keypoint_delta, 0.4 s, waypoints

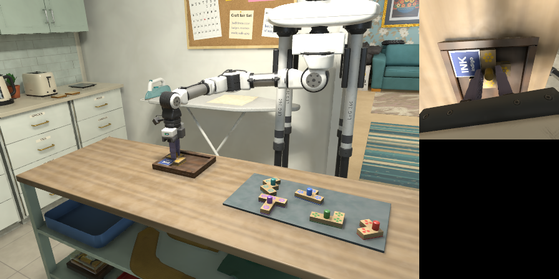R -160 475 1138, 0 100 0, 33 0 94, 25. Base. Camera 518, -2 34 94, 100 5 0

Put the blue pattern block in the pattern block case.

R500484500500500500500500500 B500500500
